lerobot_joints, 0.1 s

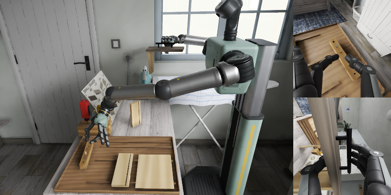R joints 101 116 -94 120 -13 69 86, 377 -343 457, 28 96 -1, 2 1 100, 47, tips 0 -35 145, 23 30 146, 0 30 146, -23 30 146. L joints 72 5 -70 29 -53 -72 -125, 790 278 97, 38 67 -64, 87 -50 -1, 15, tips 0 17 145, 23 -102 130, 0 -16 146, -23 -103 129. Torso joints 743. Base. Camera 453 1106 725, 4 -91 -42, -100 -4 -2
{"right_j1.pos": 101.3, "right_j2.pos": 115.6, "right_j3.pos": -93.9, "right_j4.pos": 120.2, "right_j5.pos": -13.1, "right_j6.pos": 68.9, "right_j7.pos": 85.7, "right_grip.pos": 37, "right_thumb_x.pos": 0.0, "right_thumb_y.pos": -35.1, "right_thumb_z.pos": 144.7, "right_index_x.pos": 23.0, "right_index_y.pos": 30.1, "right_index_z.pos": 146.3, "right_middle_x.pos": 0.0, "right_middle_y.pos": 29.8, "right_middle_z.pos": 146.1, "right_ring_x.pos": -23.0, "right_ring_y.pos": 29.6, "right_ring_z.pos": 146.3, "left_j1.pos": 71.6, "left_j2.pos": 5.4, "left_j3.pos": -69.8, "left_j4.pos": 28.9, "left_j5.pos": -52.7, "left_j6.pos": -72.4, "left_j7.pos": -125.4, "left_grip.pos": 12, "left_thumb_x.pos": 0.0, "left_thumb_y.pos": 17.4, "left_thumb_z.pos": 144.9, "left_index_x.pos": 23.0, "left_index_y.pos": -101.9, "left_index_z.pos": 129.9, "left_middle_x.pos": 0.0, "left_middle_y.pos": -15.5, "left_middle_z.pos": 146.5, "left_ring_x.pos": -23.0, "left_ring_y.pos": -102.8, "left_ring_z.pos": 129.0, "t1.pos": 742.9, "forward.pos": 0.0, "left.pos": 0.0, "turn_left.pos": 0.0}

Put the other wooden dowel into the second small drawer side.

{"right_j1.pos": 101.4, "right_j2.pos": 115.6, "right_j3.pos": -94.0, "right_j4.pos": 120.2, "right_j5.pos": -12.9, "right_j6.pos": 69.0, "right_j7.pos": 85.6, "right_grip.pos": 26, "right_thumb_x.pos": 0.0, "right_thumb_y.pos": 2.8, "right_thumb_z.pos": 129.7, "right_index_x.pos": 23.0, "right_index_y.pos": 11.4, "right_index_z.pos": 141.6, "right_middle_x.pos": 0.0, "right_middle_y.pos": 10.4, "right_middle_z.pos": 140.3, "right_ring_x.pos": -23.0, "right_ring_y.pos": 11.4, "right_ring_z.pos": 141.6, "left_j1.pos": 71.4, "left_j2.pos": 5.0, "left_j3.pos": -72.1, "left_j4.pos": 25.6, "left_j5.pos": -47.6, "left_j6.pos": -68.7, "left_j7.pos": -129.2, "left_grip.pos": 12, "left_thumb_x.pos": 0.0, "left_thumb_y.pos": 17.3, "left_thumb_z.pos": 144.8, "left_index_x.pos": 23.0, "left_index_y.pos": -103.4, "left_index_z.pos": 129.3, "left_middle_x.pos": 0.0, "left_middle_y.pos": -15.9, "left_middle_z.pos": 146.6, "left_ring_x.pos": -23.0, "left_ring_y.pos": -102.9, "left_ring_z.pos": 129.2, "t1.pos": 743.1, "forward.pos": 0.0, "left.pos": 0.1, "turn_left.pos": 0.0}
